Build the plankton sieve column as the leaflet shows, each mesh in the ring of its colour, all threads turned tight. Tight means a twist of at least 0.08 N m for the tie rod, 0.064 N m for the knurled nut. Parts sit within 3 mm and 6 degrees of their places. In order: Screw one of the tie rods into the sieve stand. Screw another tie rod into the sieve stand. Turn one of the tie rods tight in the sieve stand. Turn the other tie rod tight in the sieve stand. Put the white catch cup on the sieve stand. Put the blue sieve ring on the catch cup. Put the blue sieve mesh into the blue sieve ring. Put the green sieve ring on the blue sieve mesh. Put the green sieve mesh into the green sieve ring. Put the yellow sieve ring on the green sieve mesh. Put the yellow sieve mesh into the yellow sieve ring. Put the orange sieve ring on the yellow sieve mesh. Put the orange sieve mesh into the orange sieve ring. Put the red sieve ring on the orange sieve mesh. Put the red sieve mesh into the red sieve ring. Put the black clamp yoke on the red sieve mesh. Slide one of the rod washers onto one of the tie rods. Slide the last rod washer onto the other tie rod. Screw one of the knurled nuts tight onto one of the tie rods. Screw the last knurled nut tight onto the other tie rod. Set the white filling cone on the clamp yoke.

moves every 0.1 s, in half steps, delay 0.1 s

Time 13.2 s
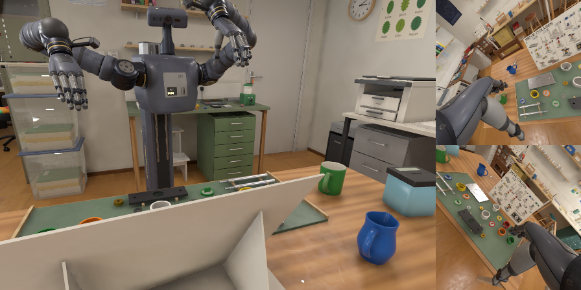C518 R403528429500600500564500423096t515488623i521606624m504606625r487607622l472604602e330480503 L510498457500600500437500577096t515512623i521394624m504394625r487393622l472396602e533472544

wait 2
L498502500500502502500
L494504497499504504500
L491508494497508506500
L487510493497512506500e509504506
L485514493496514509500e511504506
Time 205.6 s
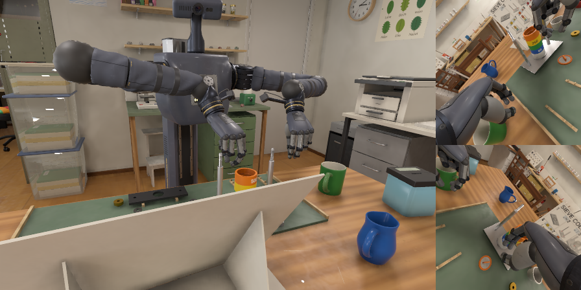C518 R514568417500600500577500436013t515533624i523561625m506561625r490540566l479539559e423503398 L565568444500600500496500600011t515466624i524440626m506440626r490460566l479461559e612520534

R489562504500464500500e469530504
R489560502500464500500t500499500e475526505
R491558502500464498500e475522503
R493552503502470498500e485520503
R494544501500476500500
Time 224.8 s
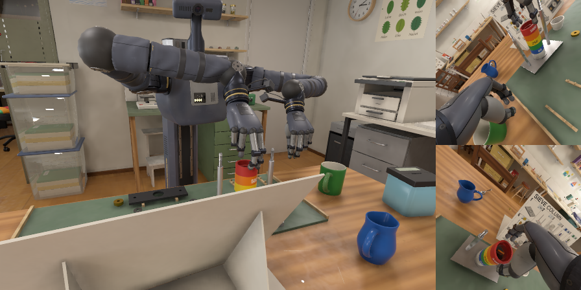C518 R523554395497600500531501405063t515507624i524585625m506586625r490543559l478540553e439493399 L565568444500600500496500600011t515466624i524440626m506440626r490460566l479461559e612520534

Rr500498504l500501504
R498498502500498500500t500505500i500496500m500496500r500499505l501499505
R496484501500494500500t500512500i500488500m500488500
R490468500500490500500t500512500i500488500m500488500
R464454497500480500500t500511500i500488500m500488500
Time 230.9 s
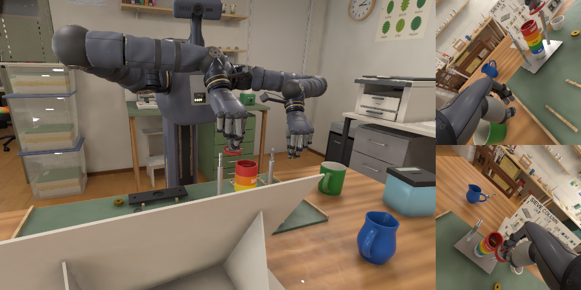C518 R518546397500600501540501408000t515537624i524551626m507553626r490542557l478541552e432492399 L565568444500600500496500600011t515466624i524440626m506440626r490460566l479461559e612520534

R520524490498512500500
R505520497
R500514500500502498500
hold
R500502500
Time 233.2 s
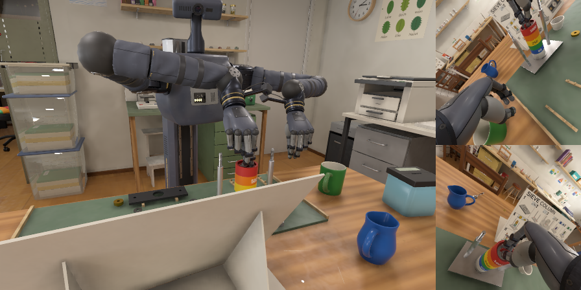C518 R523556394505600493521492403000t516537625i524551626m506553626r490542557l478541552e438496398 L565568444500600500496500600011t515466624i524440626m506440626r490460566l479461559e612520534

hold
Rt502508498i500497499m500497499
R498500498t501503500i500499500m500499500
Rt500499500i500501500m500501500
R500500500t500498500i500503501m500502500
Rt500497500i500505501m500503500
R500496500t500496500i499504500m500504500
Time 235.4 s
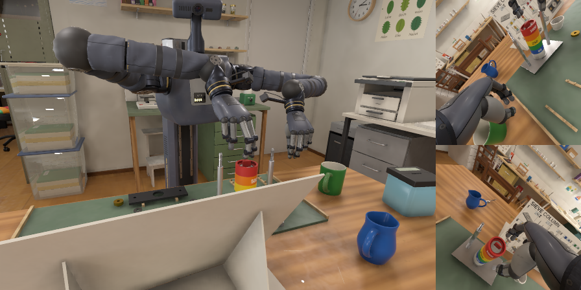C518 R516549397507600496552493415066t515506624i524587625m507588625r490540566l478539559e419495400 L565568444500600500496500600011t515466624i524440626m506440626r490460566l479461559e612520534

R469506514502462502500
R469508512502462500500
R469508512500462500500e443512520
R469508512500462502500e447508521
R471508515502462500500e451512521
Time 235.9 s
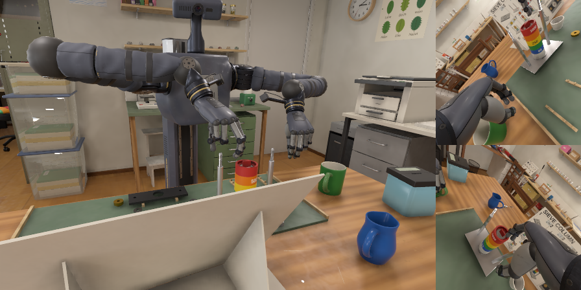C518 R507551401506600498580494440066t515506624i524587625m507588625r490540566l478539559e403499404 L565568444500600500496500600011t515466624i524440626m506440626r490460566l479461559e612520534

R471510513502462500500
R471512513500462502500
R471512513500462502500
R471512513500462500500
R471514511500462500500
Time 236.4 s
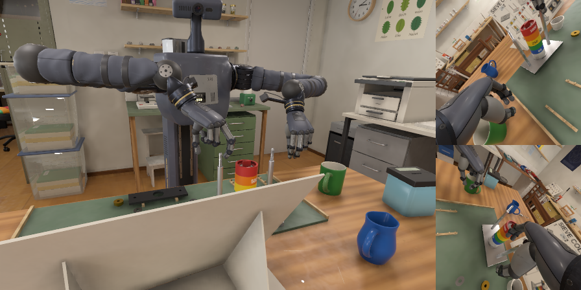C518 R499554405506600501596495472066t515506624i524587625m507588625r490540566l478539559e392503410 L565568444500600500496500600011t515466624i524440626m506440626r490460566l479461559e612520534

R471516511500462502500
R473516513500462502500
R473516513500462502500
R473516511500462502500
R473518511500462502500
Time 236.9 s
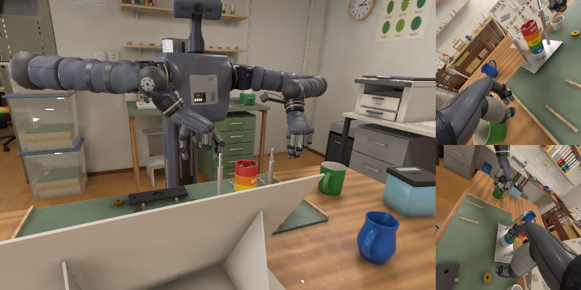C518 R492558408504600502600496505066t515506624i524587625m507588625r490540566l478539559e387506413 L565568444500600500496500600011t515466624i524440626m506440626r490460566l479461559e612520534

R473518511500462502500
R475518512500462502500
R475518512500462500500
R475520512500462500500e500500500
R475522512500462502500
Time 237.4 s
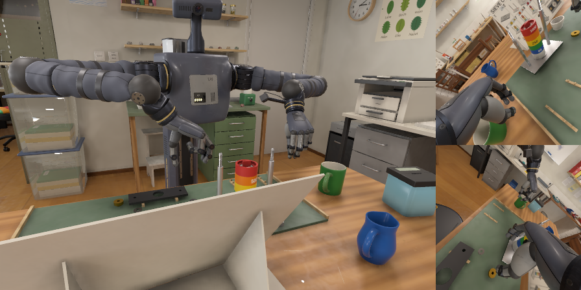C518 R484564412503600503590496544066t515506624i524587625m507588625r490540566l478539559e386509413 L565568444500600500496500600011t515466624i524440626m506440626r490460566l479461559e612520534

R475520512498462502500
R475522512500462502500
R476522510500462502500
R478522510500462500500
R478522510500462500500
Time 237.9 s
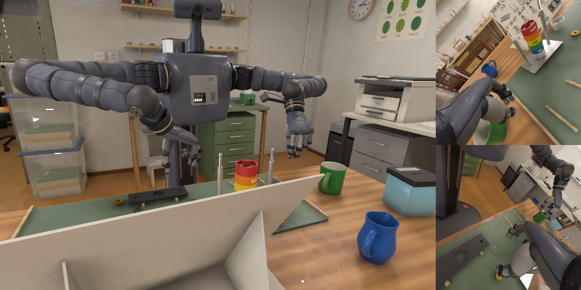C518 R477570415501600502568498573066t515506624i524587625m507588625r490540566l478539559e388510412 L565568444500600500496500600011t515466624i524440626m506440626r490460566l479461559e612520534

R477522512498462502500
R477522512498462502500
R478522510500462500500e516502491
R478524510500462500500e514498490
R478524510498462502500
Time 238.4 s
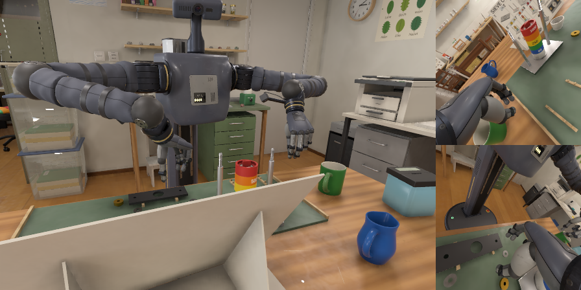C518 R471576418500600502537498593066t515506624i524587625m507588625r490540566l478539559e391511409 L565568444500600500496500600011t515466624i524440626m506440626r490460566l479461559e612520534

R477524512498462502500
R477522512500464500500
R478522510500464500500
R478524510498462500500
R480524510500462500500
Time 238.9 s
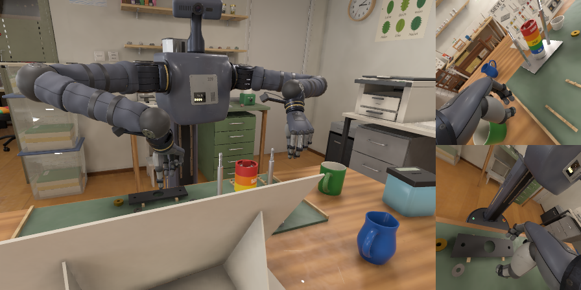C518 R464583420500600500501500600066t515506624i524587625m507588625r490540566l478539559e395513407 L565568444500600500496500600011t515466624i524440626m506440626r490460566l479461559e612520534

R480524510500462502500
R482522509498466500500
R484520507500470500500e512496492
R487514506500478500500e513500494
R493510503500486500500e505502497
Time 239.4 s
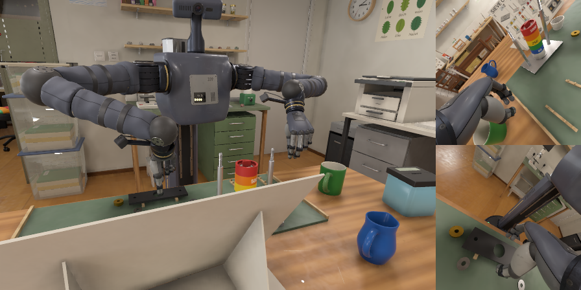C518 R460589423500600500471500596066t515506624i524587625m507588625r490540566l478539559e398514406 L565568444500600500496500600011t515466624i524440626m506440626r490460566l479461559e612520534

R498510502500494500500
R500508500
R500506500500498500500
hold
hold
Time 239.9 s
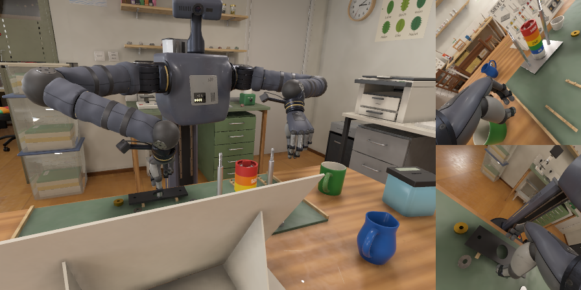C518 R459591423500600500464500593066t515506624i524587625m507588625r490540566l478539559e399515405 L565568444500600500496500600011t515466624i524440626m506440626r490460566l479461559e612520534

hold
R500510500
R500520500
R500520500
R500516498
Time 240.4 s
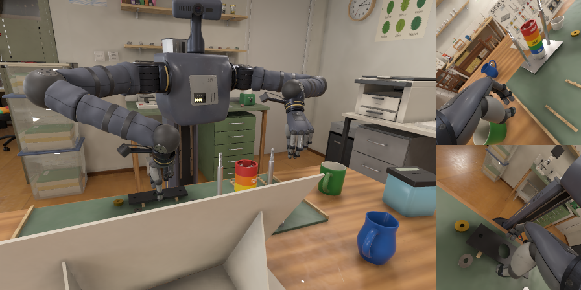C518 R459594423500600500464500593066t515506624i524587625m507588625r490540566l478539559e400516405 L565568444500600500496500600011t515466624i524440626m506440626r490460566l479461559e612520534

hold
R500502500
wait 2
R500502500t500507500i500494500m500495500
hold
Rt500506500i500494500m500495500
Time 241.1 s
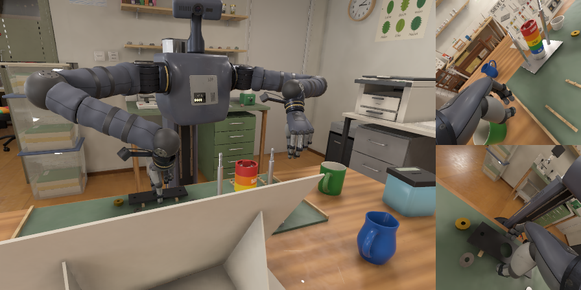C518 R459596423500600500464500593057t515511624i524582625m507584625r490540566l478539559e400517405 L565568444500600500496500600011t515466624i524440626m506440626r490460566l479461559e612520534

Rt500504500i500496500m500495500
Rt500505500m500498500
Rt501518498i499492500m500493499r500500498l501501498
Rt502530494i498486498m499488497r500500497
R500498500t502530494i498485498m499487497r500500497l501501497
R500486500t502528494i499484498m499486497r500500497
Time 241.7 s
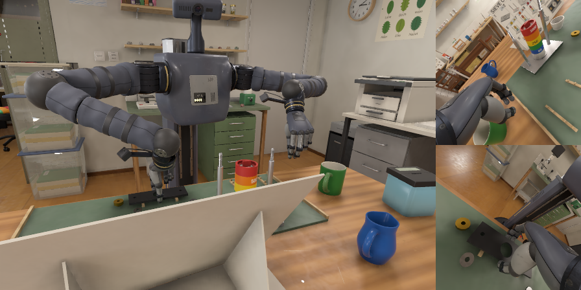C518 R459596423500600500464500593051t515515624i523581625m506581625r490541564l479540557e400517405 L565568444500600500496500600011t515466624i524440626m506440626r490460566l479461559e612520534

R506472499t502523495i499486498m500488497r500500497l500500498
R524454490t501519497i500489499m500490498r500500497l500500498
R542438482t501516498i500491499m500492499r500500497l500500498
R553430476500502502500t500513498i500492499m500494499l500501498e541472479
R560426473t500511498i499493499m500495499r500501497l500501498e548468481
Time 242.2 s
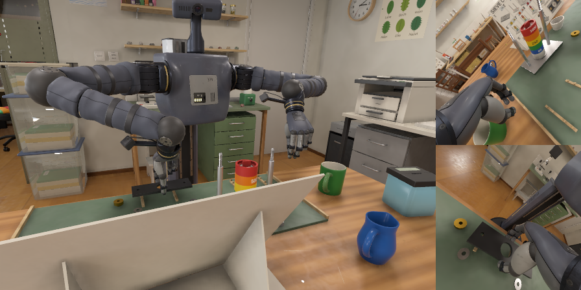C518 R465584420500600500464500593051t515514625i524580625m506581625r490540559l479540554e405512402 L565568444500600500496500600011t515466624i524440626m506440626r490460566l479461559e612520534

R564426471500502500500t500510499i499494500l500501498e552470481
R564426471t501511499l500501498e554470484
R566428472500502500500t501514498i499493499m500494499r500501499
R569432470t501515498i499492499
R571436469500502500500r499501499
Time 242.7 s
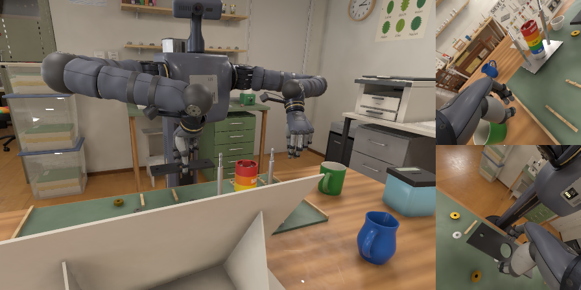C518 R483564412499600500466500594051t515514624i523580625m506580625r490542557l478542551e422504398 L565568444500600500496500600011t515466624i524440626m506440626r490460566l479461559e612520534

R573438467r499501499e574470494
R578444466e582472497
R580448464498502500500t502515498e583478501
R582456463e590480507
R584462463498502500500
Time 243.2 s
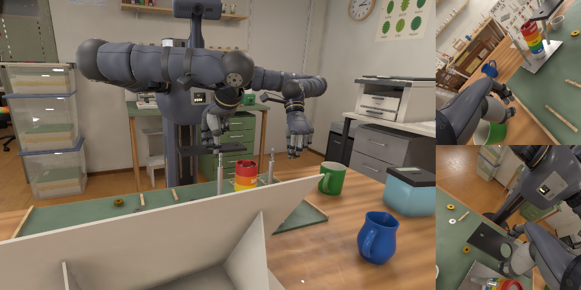C518 R505548402499600500468500595051t515514624i523580625m506580625r490543556l478542551e445498398 L565568444500600500496500600011t515466624i524440626m506440626r490460566l479461559e612520534

R575474467
R560486473
R540500481
R523510488
R509512494500502500500
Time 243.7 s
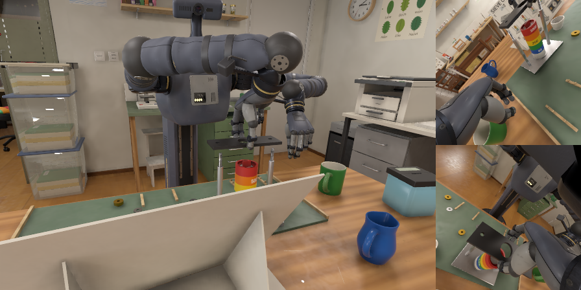C518 R521543395499600500468500595051t515514624i523580625m506580625r490543556l478542551e462498402 L565568444500600500496500600011t515466624i524440626m506440626r490460566l479461559e612520534

R502510498
R500506500
hold
hold
hold
hold
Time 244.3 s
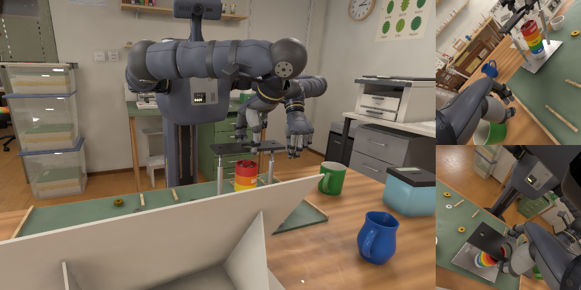C518 R523545395499600500469500595051t515514624i523580625m506580625r490543556l478542551e463499402 L565568444500600500496500600011t515466624i524440626m506440626r490460566l479461559e612520534

hold
Rt500514498i500492499
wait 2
R498502500500498498500
R498506498
R500508498
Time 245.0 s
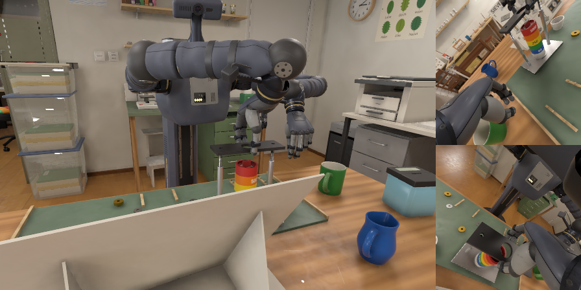C518 R522546394500600500468500595051t515514624i524580625m506580625r490543556l478542551e463500402 L565568444500600500496500600011t515466624i524440626m506440626r490460566l479461559e612520534

R500510500500498500500
hold
hold
hold
R500510500t502514499i499493500e500500500
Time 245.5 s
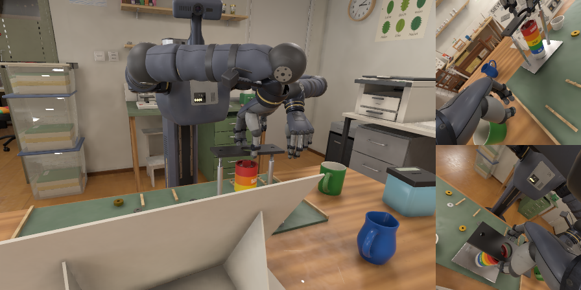C518 R523548394500600500468500595051t515514624i524580625m506581625r490543556l478542551e463500402 L565568444500600500496500600011t515466624i524440626m506440626r490460566l479461559e612520534

R500520500e500500500
R500524500e498506500
R500524500
R498526500i500492499
R498520500
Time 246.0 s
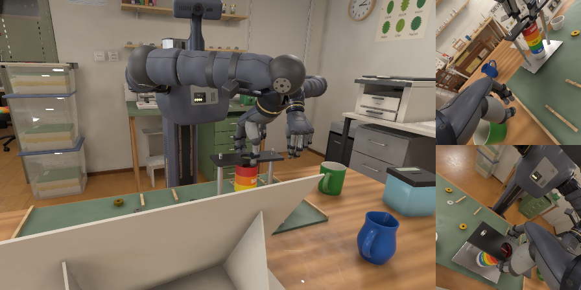C518 R523554394500600500468500595051t516514625i524580626m506581625r490543556l478542551e463502401 L565568444500600500496500600011t515466624i524440626m506440626r490460566l479461559e612520534

R500512500
Rt501513498
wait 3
R500498500t500507500i499496500m500497500
Rt500500501i500499500m500499500
Rt500499500i500501500m500501500
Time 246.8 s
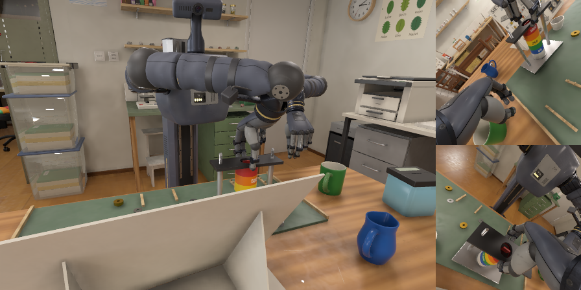C518 R523555394500600500468500595052t516513625i524581626m507581625r490543556l478542551e463503401 L565568444500600500496500600011t515466624i524440626m506440626r490460566l479461559e612520534

R500496500t500498500i500503500m500503500
R500484500t500497500i500504500m500504500
R500474500t500495500i500505500m500505500r500499502l500499501
R500482502i500503500m500503500r501497503l501497503
Rr500498506l501498505
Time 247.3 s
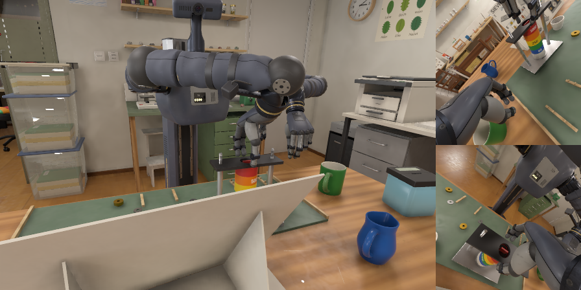C518 R523552394500600500468500595063t516509625i524586626m507586625r490542557l478541552e463502401 L565568444500600500496500600011t515466624i524440626m506440626r490460566l479461559e612520534

Rt499499500r500499504
Rl500500502
Rr500500502l500500502
Rt500498500i499503500m499495499r500500502
Rt500492500i496509500m498478490r500500502
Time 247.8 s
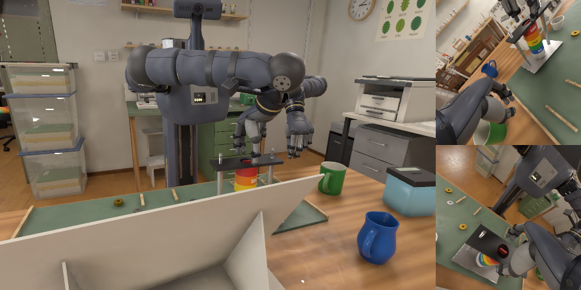C518 R523551394500600500468500595065t515506625i524587626m506585625r490540563l478539557e463502401 L565568444500600500496500600011t515466624i524440626m506440626r490460566l479461559e612520534

Rt500486500i494513500m499464472r500500502l501500502
Rt500484498i494512499m500466460r500500502
Ri495509498m503482463r500500502
Rl500500501
hold
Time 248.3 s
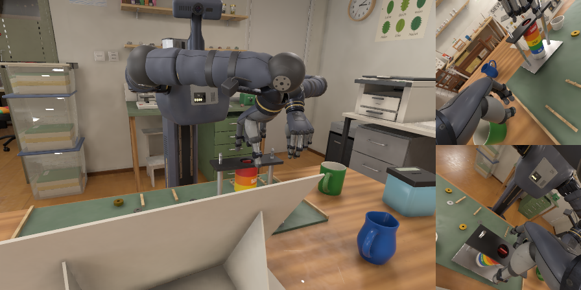C518 R523551394500600500468500595070t515489623i516603625m506544577r490540566l479539559e463502401 L565568444500600500496500600011t515466624i524440626m506440626r490460566l479461559e612520534

Rm500500497
hold
hold
R493494507t500510501i500495501
R483490515500502500500t500515501i499488501
R466488528500508500500t500515497i500489500
